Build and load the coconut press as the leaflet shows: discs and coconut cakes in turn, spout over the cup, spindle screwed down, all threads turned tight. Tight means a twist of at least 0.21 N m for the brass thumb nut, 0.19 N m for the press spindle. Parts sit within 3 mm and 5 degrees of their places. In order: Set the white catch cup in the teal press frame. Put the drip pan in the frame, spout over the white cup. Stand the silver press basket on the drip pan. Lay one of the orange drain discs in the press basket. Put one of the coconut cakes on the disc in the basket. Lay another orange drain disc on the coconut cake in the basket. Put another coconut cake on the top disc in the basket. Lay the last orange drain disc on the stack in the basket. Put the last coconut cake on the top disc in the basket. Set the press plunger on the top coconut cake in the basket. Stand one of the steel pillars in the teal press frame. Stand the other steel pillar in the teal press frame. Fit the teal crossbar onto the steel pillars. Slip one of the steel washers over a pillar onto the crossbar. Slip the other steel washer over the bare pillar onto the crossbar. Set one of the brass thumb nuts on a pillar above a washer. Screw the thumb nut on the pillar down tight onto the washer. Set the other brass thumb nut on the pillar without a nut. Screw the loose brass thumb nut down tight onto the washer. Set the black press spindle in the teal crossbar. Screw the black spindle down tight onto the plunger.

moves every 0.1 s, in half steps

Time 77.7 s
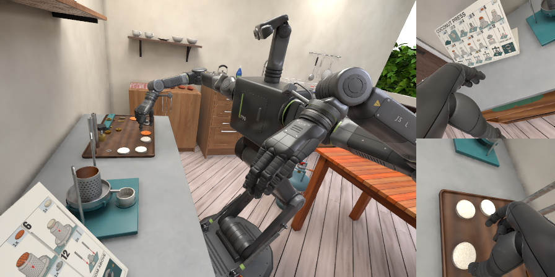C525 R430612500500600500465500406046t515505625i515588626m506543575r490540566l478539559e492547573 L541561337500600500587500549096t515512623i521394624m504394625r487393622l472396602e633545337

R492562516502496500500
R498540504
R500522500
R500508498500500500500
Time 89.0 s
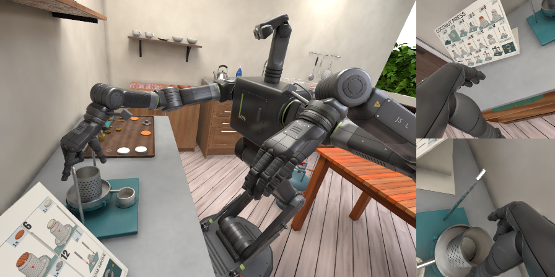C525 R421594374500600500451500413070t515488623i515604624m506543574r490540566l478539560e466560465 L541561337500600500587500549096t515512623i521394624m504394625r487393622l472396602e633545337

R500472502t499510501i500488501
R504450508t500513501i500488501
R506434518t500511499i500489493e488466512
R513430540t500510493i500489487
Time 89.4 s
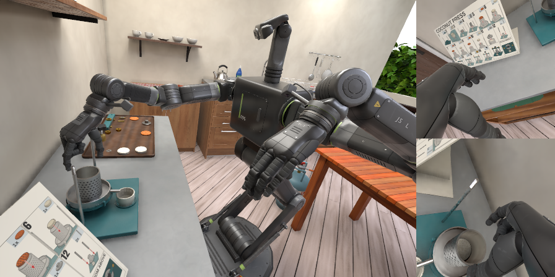C525 R421586375500600500451500413049t515502624i515589624m506543574r490540566l478539560e464556466 L541561337500600500587500549096t515512623i521394624m504394625r487393622l472396602e633545337

R521440568t500512485i501489483
R526462594t501512490i500496498
R526480608t500512497i501492499m500500498r500500498l501500498
R526494616t500502495i500499496m500501500r500500501l501500500
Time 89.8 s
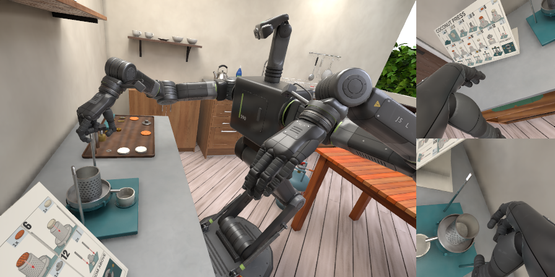C525 R426576392499600499451499413029t516516613i515578614m506543574r490540565l479539559e458558484 L540561337500600500587500549096t515512623i521394624m504394625r487393622l472396602e633545337

R524504616t500503496i501497497m500500499r500500499l501500500
R522510616t501509495i501492498m500500497r500501498l500500498
R518516616t500498499i500503500m500500501r500500501l500500501
R514518614t500500501i500498498m500500499r500500499l500500499e508516610
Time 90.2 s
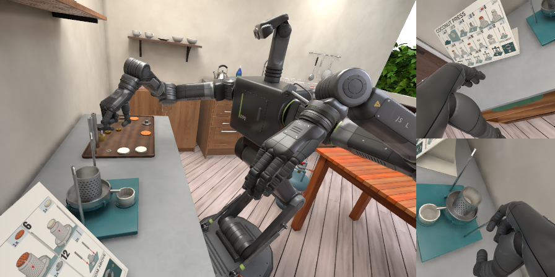C525 R430578416499600499451499413020t516523609i516571610m506544572r490540564l479539558e456565507 L541561337500600500587500549096t515512623i521394624m504394625r487393622l472396602e633545337

R512522614t500493499i499507498m500500502r500500502l500500502
R510524616502498498500t500496498
R508526616502494498500i500504499
R504528614500490498500
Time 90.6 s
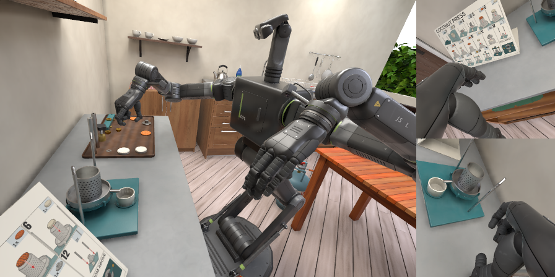C525 R432583439499600500453500412030t516516607i516578608m506544574r490540566l479539560e461567530 L541561337500600500587500549096t515512623i521394624m504394625r487393622l472396602e633545337

R502530614500488498500
R500530614500486498500
R498532610500484500500
R494534610500484500500
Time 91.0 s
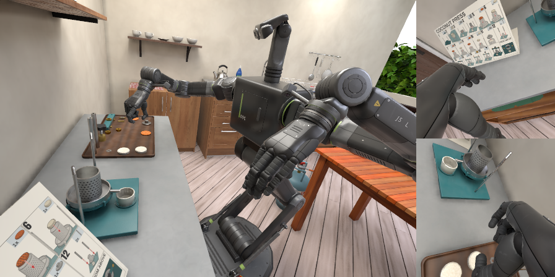C525 R432590463500600499461499408030t516516607i516578608m506544574r490540566l479539560e472565553 L541561337500600500587500549096t515512623i521394624m504394625r487393622l472396602e633545337

R492534608500484498500
R490536608500486498500
R488538606502486500500
R486540606502484500500
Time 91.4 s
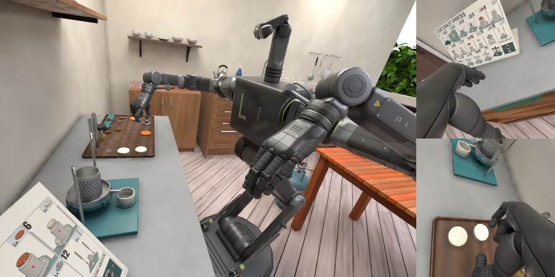C525 R431598486500600500472500404030t516516607i516578608m506544574r490540566l479539560e485556568 L541561337500600500587500549096t515512623i521394624m504394625r487393622l472396602e633545337

R484540604500484500500
R482542602500484500500
R480546600500484500500
R476552598500486500500
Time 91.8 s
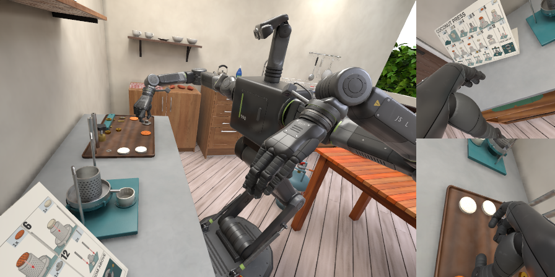C525 R427607508500600499483499401030t516516607i516578608m506544574r490540566l479539560e492547573 L541561337500600500587500549096t515512623i521394624m504394625r487393622l472396602e633545337

R476558592502486500500
R479560576502488500500
R485558548500492500500
R490546524500494500500
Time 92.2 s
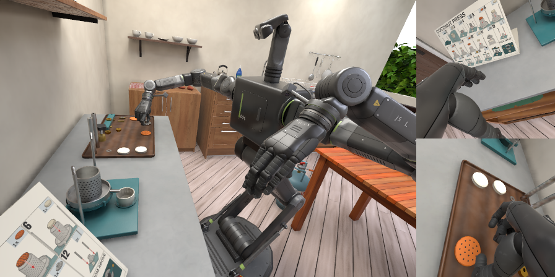C525 R423619524500600499491499400030t516516607i516578608m506544574r490540566l479539560e491550573 L541561337500600500587500549096t515512623i521394624m504394625r487393622l472396602e633545337

R496530508
R498516500
hold
hold
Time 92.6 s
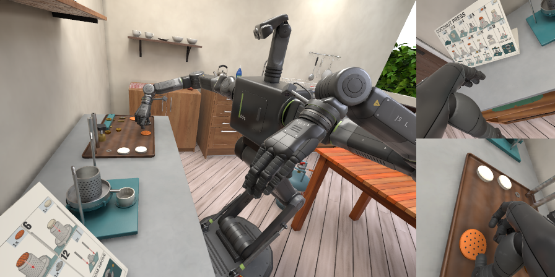C525 R422624525500600499492499400030t516516607i516578608m506544574r490540566l479539560e490553572 L541561337500600500587500549096t515512623i521394624m504394625r487393622l472396602e633545337

hold
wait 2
R498498496
hold
R500500496
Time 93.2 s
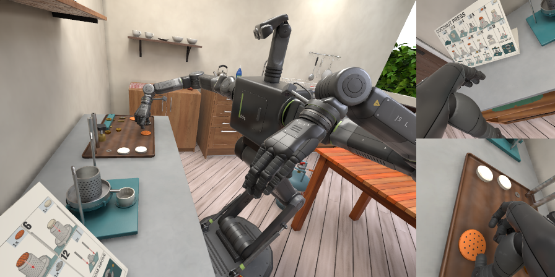C525 R422624525500600499492499400030t516516607i516578608m506544574r490540566l479539560e490553572 L541561337500600500587500549096t515512623i521394624m504394625r487393622l472396602e633545337

hold
hold
R500512498t499498502i499502502
R500526498t499496505i499504506
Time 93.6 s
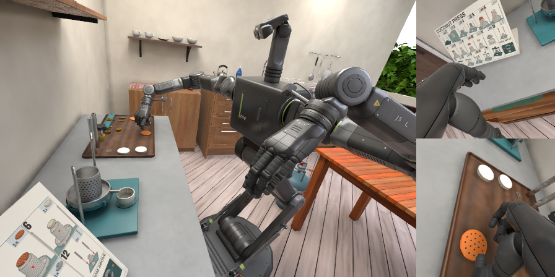C525 R422626525500600499492499400032t515515608i516580609m506544574r490540566l479539560e490553572 L541561337500600500587500549096t515512623i521394624m504394625r487393622l472396602e633545337

R500536498
R500536498
R500526500502500500500t500499501
R500516500
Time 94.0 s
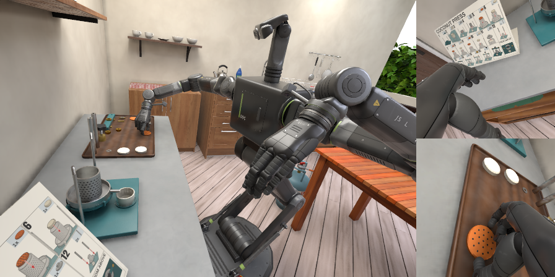C525 R422632525500600500492500400036t515512612i515582614m506544574r490540566l479539560e489557570 L541561337500600500587500549096t515512623i521394624m504394625r487393622l472396602e633545337

hold
R500502498
hold
hold
R500498500
hold
R500498498
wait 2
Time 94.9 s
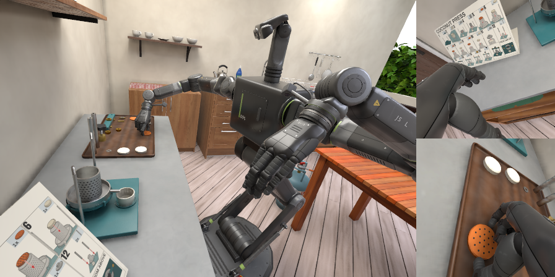C525 R422633525500600500492500400037t515511612i515582614m506544574r490540566l479539560e488557570 L541561337500600500587500549096t515512623i521394624m504394625r487393622l472396602e633545337

hold
Rt501506495i501495494
hold
Rt500503497i500498497
R500498500t499502502i500496502m500500499r500500499l500500499
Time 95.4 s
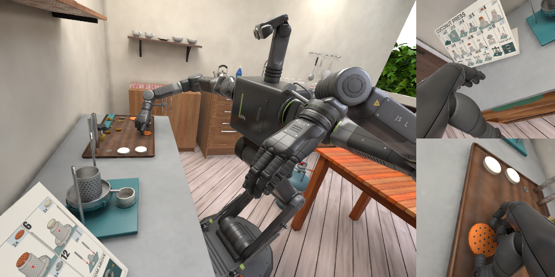C525 R422633525500600500492500400031t516515608i515580609m506544574r490540566l479539560e488557570 L541561337500600500587500549096t515512623i521394624m504394625r487393622l472396602e633545337

Rt499502502i500495502m500500497r500500497l500500498
Rt500506499i501493498l500500497
Rt501507497i501493496m500500497r500500497
Rt501508496m500500497r500500497l501500498
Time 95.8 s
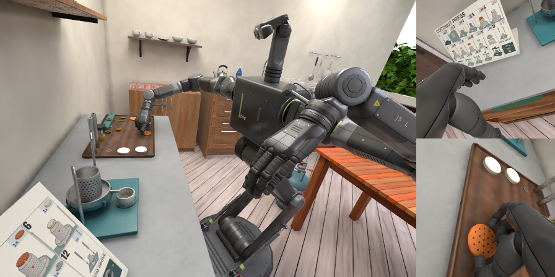C525 R422633525500600500492500400031t515515609i516579609m506544570r490540563l478539557e489557570 L541561337500600500587500549096t515512623i521394624m504394625r487393622l472396602e633545337

R498498498t501509497i501492497m500500497l501501498
Rl501498498
hold
hold
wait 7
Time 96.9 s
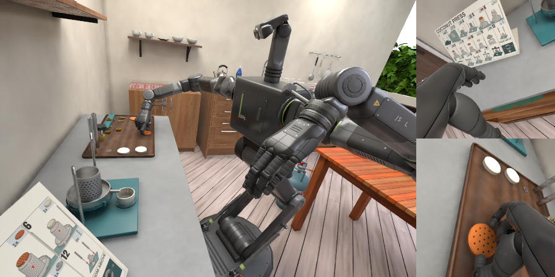C525 R422632525500600500492500400031t516515608i515579609m506544568r490540561l479538555e488557570 L541561337500600500587500549096t515512623i521394624m504394625r487393622l472396602e633545337

R500488500
R500478498
R502470490
R506466482
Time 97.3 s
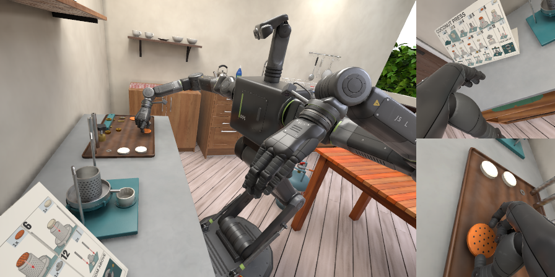C525 R422628524500600500492500400031t516515608i515579609m506544568r490540561l479538555e489555571 L541561337500600500587500549096t515512623i521394624m504394625r487393622l472396602e633545337

R509460466
R513454452
R517448436
R519442426
